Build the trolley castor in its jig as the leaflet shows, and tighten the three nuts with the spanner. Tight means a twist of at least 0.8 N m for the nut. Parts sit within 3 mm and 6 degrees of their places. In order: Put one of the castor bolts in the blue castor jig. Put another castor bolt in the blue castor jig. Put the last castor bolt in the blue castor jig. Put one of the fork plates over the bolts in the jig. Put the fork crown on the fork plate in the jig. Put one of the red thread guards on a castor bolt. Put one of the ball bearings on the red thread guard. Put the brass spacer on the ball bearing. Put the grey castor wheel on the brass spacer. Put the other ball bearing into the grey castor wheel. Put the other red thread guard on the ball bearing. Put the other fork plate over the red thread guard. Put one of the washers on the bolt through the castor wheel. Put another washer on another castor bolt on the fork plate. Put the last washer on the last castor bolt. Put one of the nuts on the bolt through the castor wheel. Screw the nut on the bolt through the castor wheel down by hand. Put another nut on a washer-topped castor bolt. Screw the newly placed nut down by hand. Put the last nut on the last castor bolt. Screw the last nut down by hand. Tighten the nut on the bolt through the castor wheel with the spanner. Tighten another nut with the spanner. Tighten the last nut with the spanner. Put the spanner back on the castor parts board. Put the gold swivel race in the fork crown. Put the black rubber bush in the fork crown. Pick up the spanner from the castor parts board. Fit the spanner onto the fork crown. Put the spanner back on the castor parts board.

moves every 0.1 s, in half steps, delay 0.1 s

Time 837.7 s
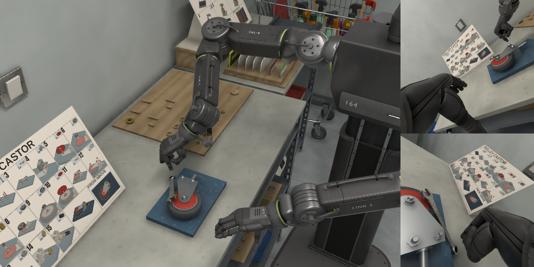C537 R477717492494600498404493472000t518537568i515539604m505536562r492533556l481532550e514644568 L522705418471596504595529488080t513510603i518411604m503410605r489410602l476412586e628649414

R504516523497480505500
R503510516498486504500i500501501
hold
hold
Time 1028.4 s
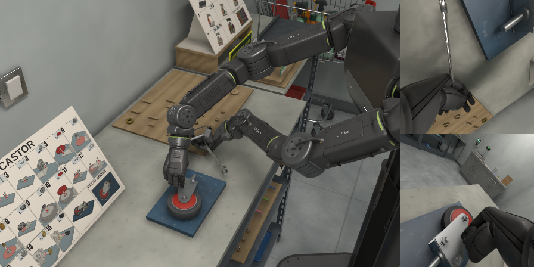C537 R485718473500600500485500401000t518537567i515539604m505536562r491533556l481532550e542652540 L492719529405500530500400500000t513442594i519462602m504469599r492464547l481465543e566673455

Li498503498
hold
hold
hold
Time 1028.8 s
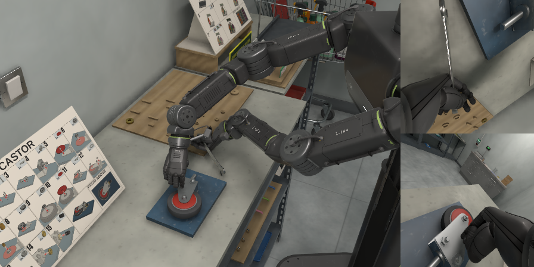C537 R485718473500600500485500401000t518537567i515539604m505536562r491533556l481532550e542652540 L491719529405500530500400500000t514442594i520463602m504469599r492464547l481465543e565672456

hold
hold
hold
hold
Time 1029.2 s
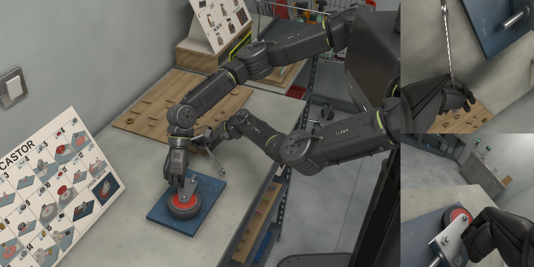C537 R485718473500600500485500401000t518537567i515539604m505536562r491533556l481532550e542652540 L491719529405500530500400500000t514442594i520462602m504469599r492464547l481465543e565672456

hold
hold
hold
hold
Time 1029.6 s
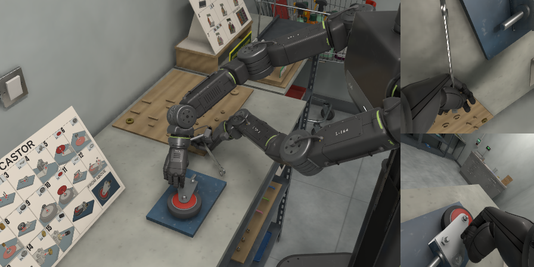C537 R485718473500600500485500401000t518537567i515539604m505536562r491533556l481532550e542652540 L491719529405500530500400500000t514442594i520462602m504469599r492464547l481465543e565672456

hold
hold
hold
hold
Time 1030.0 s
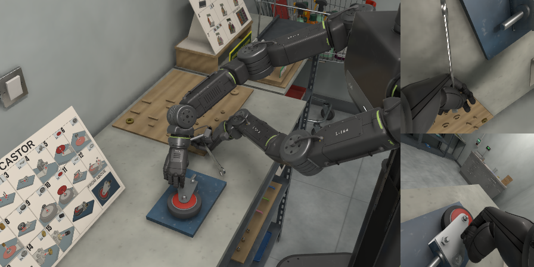C537 R485718473500600500485500401000t518537567i515539604m505536562r491533556l481532550e542652540 L491719529405500530500400500000t514442594i520462602m504469599r492464547l481465543e565672456

hold
Lt501504502i498502499m500499501
Lt500506504i498501500m500498502
Lt501503502i498502499m500499501
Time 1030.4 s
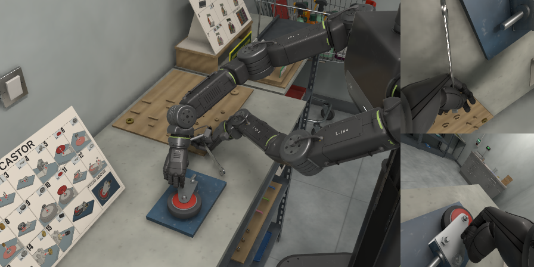C537 R485718473500600500485500401000t518537567i515539604m505536562r491533556l481532550e542652540 L491719529405500530500400500000t514443594i520462602m504469599r492464547l481465543e565672456

Lt501500500i498504499
Lt502497497i498505498m500502499
Lt501497498
Lt501499499
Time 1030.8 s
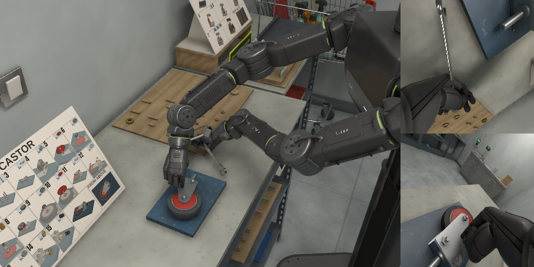C537 R485718473500600500485500401000t518537567i515539604m505536562r491533556l481532550e542652540 L491719529405500530500400500000t514444595i520462603m504469599r492464547l481465543e565672456

Lt501501501m500500501
hold
hold
hold
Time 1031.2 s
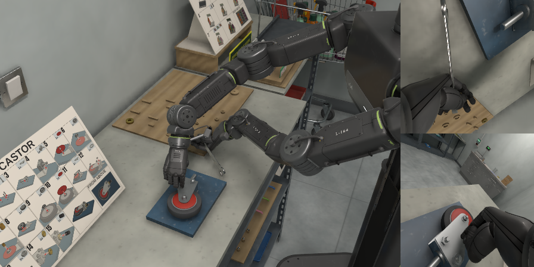C537 R485718473500600500485500401000t518537567i515539604m505536562r491533556l481532550e542652540 L491719529405500530500400500000t514442594i519462602m504469599r492464547l481465543e565672456

hold
hold
hold
hold
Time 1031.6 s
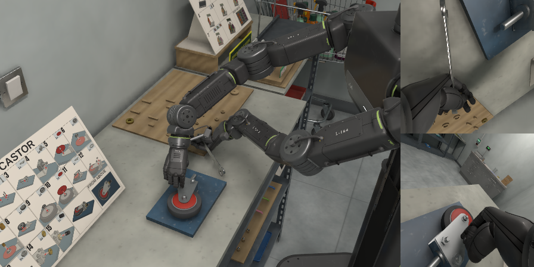C537 R485718473500600500485500401000t518537567i515539604m505536562r491533556l481532550e542652540 L491719529405500530500400500000t513443594i519462602m504469599r492464547l481465543e565672456

hold
hold
hold
hold
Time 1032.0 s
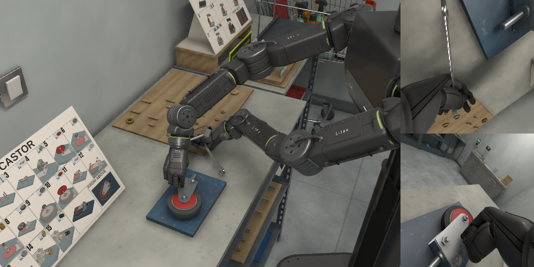C537 R485718473500600500485500401000t518537567i515539604m505536562r491533556l481532550e542652540 L491719529405500530500400500000t513443594i519462602m504469599r492464547l481465543e565672456

hold
hold
hold
hold
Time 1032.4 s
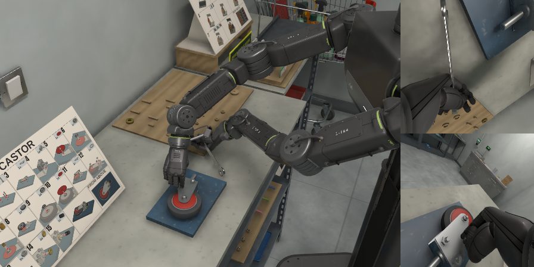C537 R485718473500600500485500401000t518537567i515539604m505536562r491533556l481532550e542652540 L491719529405500530500400500000t513443594i519462602m504469599r492464547l481465543e565672456

hold
hold
hold
hold
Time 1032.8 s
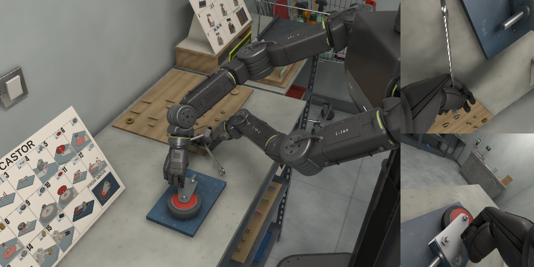C537 R485718473500600500485500401000t518537567i515539604m505536562r491533556l481532550e542652540 L491719529405500530500400500000t513443594i519462602m504469599r492464547l481465543e565672456

hold
hold
hold
hold
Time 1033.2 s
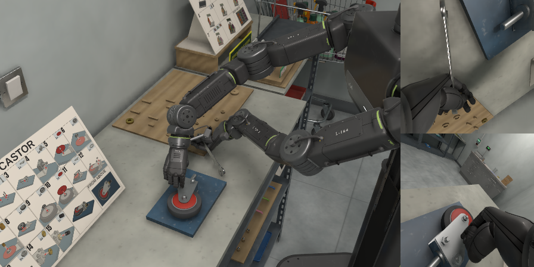C537 R485718473500600500485500401000t518537567i515539604m505536562r491533556l481532550e542652540 L491719529405500530500400500000t513443594i519462602m504469599r492464547l481465543e565672456

hold
hold
hold
hold
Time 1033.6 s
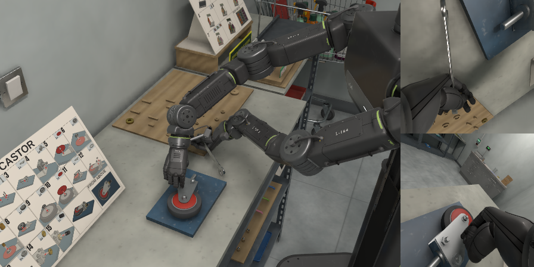C537 R485718473500600500485500401000t518537567i515539604m505536562r491533556l481532550e542652540 L491719529405500530500400500000t513443594i519462602m504469599r492464547l481465543e565672456

hold
hold
R503496500 L507498505500506500500
R503484500 L514498509500512500500
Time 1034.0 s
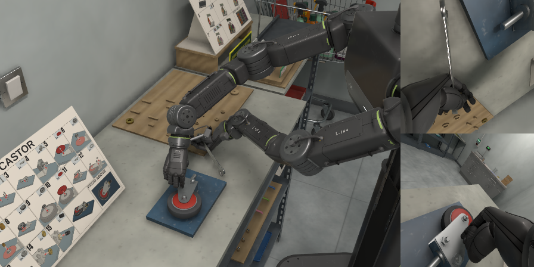C537 R485718473500600500485500401000t518537567i515539604m505536562r491533556l481532550e542652540 L491719529405500530500400500000t513443594i519462602m504469599r492464547l481465543e565672456

R503464500501504501500 L519498513500518500500
R504448502501508501500 L523498514500522500500t502500500m500501500
R505434509500520500500 L527498516500524500500m500501499
R504430520500532500500 L530498516500526500500
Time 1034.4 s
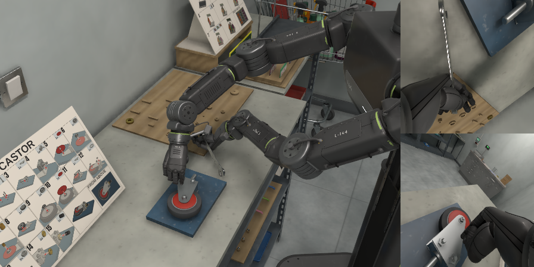C537 R485713473500600500483500401000t518537567i515539604m505536562r491533556l481532550e541650544 L494719531408500539500400500000t513443595i518464602m504469600r492464547l482465543e565673453

R503434537500542500500e499450568 L533498516500530500500
R504444550500546500500e504450571 L536500516500532500500t501505503i499500500m500498502
R505460563499546499500e511456573 L537500515500532500500t501508505i500499501m500497503
R504472571499546499500 L540500515500532500500t501505504i500501500m500498502
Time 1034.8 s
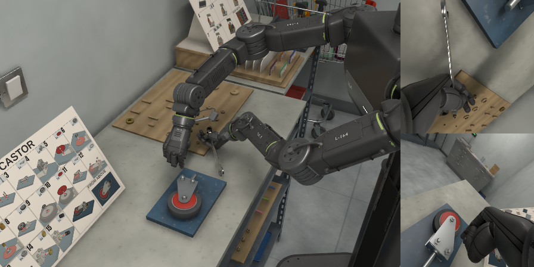C537 R485702479499600501461500408000t518537567i515539604m505536562r491533556l481532550e541641555 L499719535416500554500400500000t513444595i518463602m504469600r492464547l482465543e563674448

R504482574499546499500 L540500512500534500500t502503502i499503499m500499500
R501486574500546500500 L542500511500536500500t502500500i498504498m500501499e490498471
R501486574500546500500 L543500507500536500500t502498498i498505497m500502498e496504469
R503484572500546500500 L544500504500534500500t503499499e498504470
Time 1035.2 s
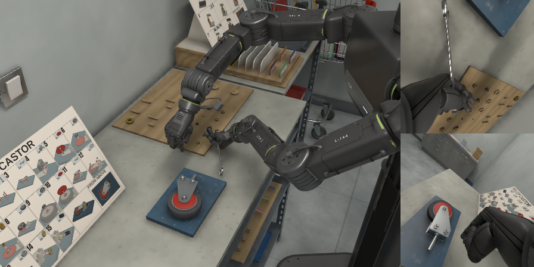C537 R485698492500600500437500423000t518537567i515539604m505536562r491533556l481532550e544636568 L507719538428501570499400500000t512444595i518462603m504469600r492464547l482465543e562673443

R503482572500548500500 L544498501501532501500e492496470
R503482572500548500500 L543498500501532501500e485486474
R501484574501546499500 L541498498500532500500m500499500e479480476
R501486574501544499500 L540498497500530500500e476476479
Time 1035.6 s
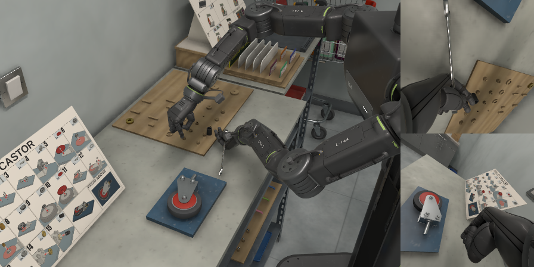C537 R485695506499600500417499444000t518537567i515539604m505536562r491533556l481532550e549634577 L515719540444500583500400500000t512443595i518463602m504470599r492464547l482465543e561673437

R500488567500542500500 L536498495500528500500e476474481
R501488558500536500500 L530498495500526500500m500501500
R503490546500530500500 L529498496500522500500m499500500
R502492533501522499500 L524500497500518500500m500501500
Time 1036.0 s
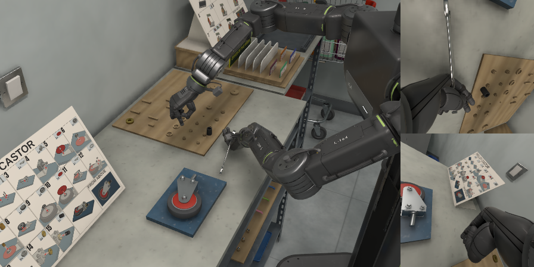C537 R485693518500600500406500467000t518537567i515539604m505536562r491533556l481532550e553633584 L521719540459500591500400500000t512443594i518463602m504469599r492464547l482465543e557670434

R502496520 L517500495500512500500m500501500
Lt501502502i499502499m500500501
R501498501501502501500 Lt501509506i500499501m500497503
Lt501511506i501498501m501496503
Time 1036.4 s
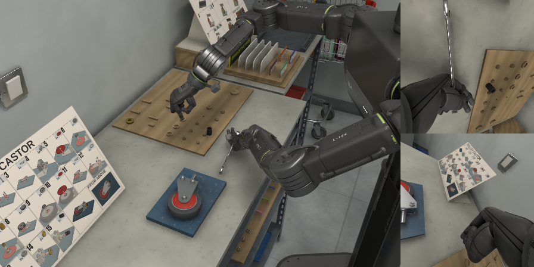C537 R485692523500600500403500476000t518537567i515539604m505536562r491533556l481532550e555633586 L524720540467500594500400500000t513443595i518463602m504469600r492464547l482465543e555667433

hold
Lt501509505
Lt500507504i499501500m500498501
Lt500505503i499502499m500499500
